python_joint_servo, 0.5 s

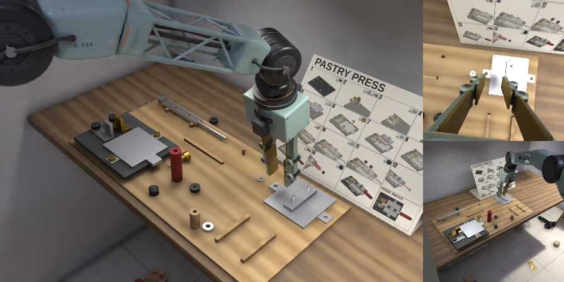R joints 19 70 42 5 56 -20, 1123 -355 94, 22 0 -98, -3 -100 -1, 44. Torso joints 153. Base. Camera 382 -864 844, 56 57 -60, 71 -70 0
arm.servo_j([0.336, 1.226, 0.729, 0.091, 0.981, -0.345])
arm.gripper.move(0.044)
torso.move(0.153)
base.move(0.000, 0.000, 0.000)

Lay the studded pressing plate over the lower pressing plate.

arm.servo_j([0.379, 1.280, 0.653, 0.113, 0.963, -0.423])
